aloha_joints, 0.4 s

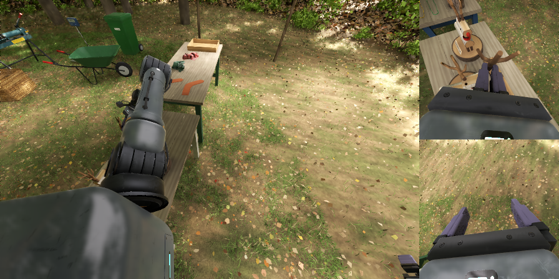R joints 39 7 -20 83 -27 -65 -132, 732 -100 1169, 75 16 -64, 10 -99 -13, 94. L joints -36 103 -84 70 -23 60 98, -222 709 1099, -62 -46 -63, -55 83 -7, 10. Torso joints 578. Base. Head 80 52. Camera 173 74 1704, 11 61 -79, 98 -18 0
[-0.629, 1.803, -1.474, 1.217, -0.409, 1.047, 1.703, 0.11, 0.677, 0.115, -0.344, 1.453, -0.473, -1.136, -2.311, 1.00, 0.578, 0.000, 0.000, 0.000, 1.395, 0.909]

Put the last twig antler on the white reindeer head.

[-0.558, 1.785, -1.371, 1.219, -0.549, 1.132, 1.884, 0.00, 0.676, 0.115, -0.343, 1.453, -0.475, -1.136, -2.311, 1.00, 0.578, 0.000, 0.000, 0.000, 1.394, 0.909]
